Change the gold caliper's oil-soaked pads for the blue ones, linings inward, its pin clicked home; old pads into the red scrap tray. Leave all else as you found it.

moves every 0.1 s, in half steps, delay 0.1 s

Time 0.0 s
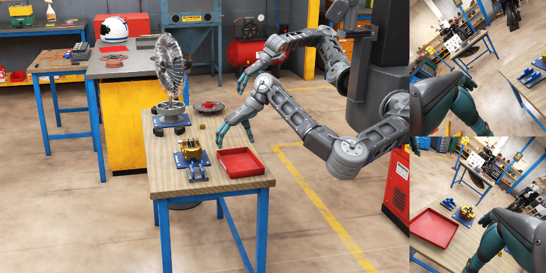C523 R556642706500600500402500482096t515488623i521606624m504606625r487607622e646599775 L528651592499600500599501517096t515512623i521394624m504394625r487393622e604639529

hold
R500496500 L500496500
R500484500e500484500 L500484500e500484500
R500468500e500466500 L500468500e500466500
R500454500e500456500 L500452500e500454500
R500446500e498458501 L500446500e498452501
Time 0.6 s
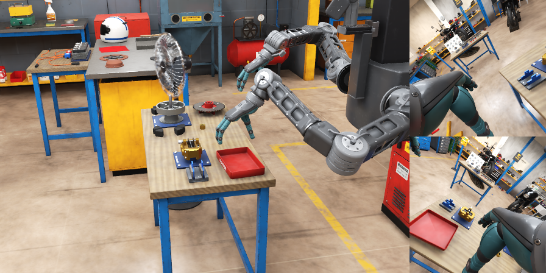C523 R556636706499600500402500482096t515488623i521606624m504606625r487607622e646593775 L528644592499600500599501517096t515512623i521394624m504394625r487393622e604633529

R500448500e498456501 L500448500e498452501
R500454500e500454500 L500454500e500454500
R500458500e500454500 L500458500e500456500
R500454500e500454500 L500456500e500456500
R500454500e500454500 L500454500e500454500
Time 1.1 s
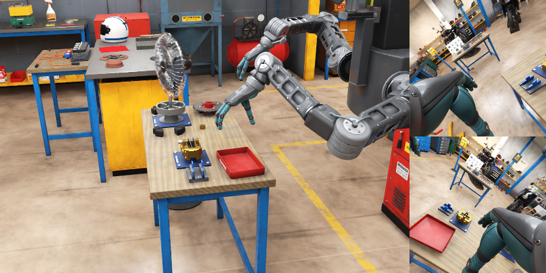C523 R556623706500600500402500482096t515488623i521606624m504606625r487607622e645581775 L528631592499600500599501517096t515512623i521394624m504394625r487393622e604621529

R500462500e500454500 L500462500e502458499
R500478500e502462499 L500478500e503470498
R500492500
L500500500
hold
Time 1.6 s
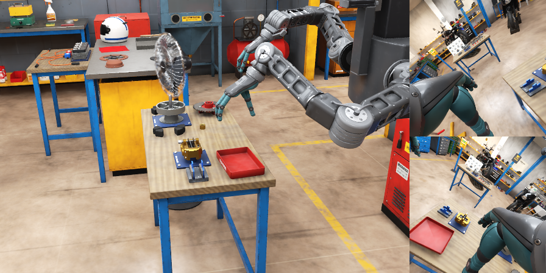C523 R556618706500600500402500482096t515488623i521606624m504606625r487607622e646573775 L528626592499600500599501517096t515512623i521394624m504394625r487393622e604614529

hold
hold
B500500502
B500500509
B500500521
B500500534
